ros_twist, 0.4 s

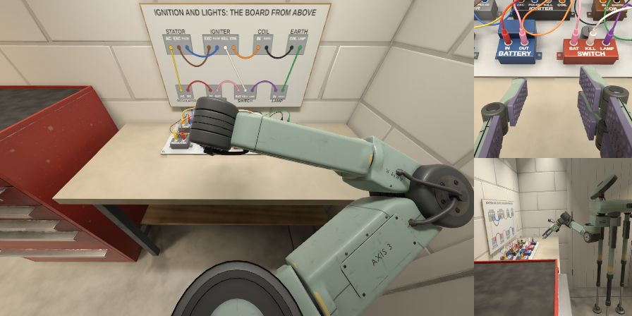R 639 36 144, 75 0 -66, 0 -100 0, 51. Base. Head 0 43. Camera 239 0 440, 73 0 -68, 0 -100 0

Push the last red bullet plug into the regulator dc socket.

twist: {linear: {x: -0.044, y: -0.241, z: -0.002}, angular: {x: 0.00, y: 0.29, z: 0.00}}
gripper: {position: 0.051}
cmd_vel: {linear: {x: 0.000, y: 0.000}, angular: {z: 0.000}}
head: {pan: 0.00, tilt: 0.00}
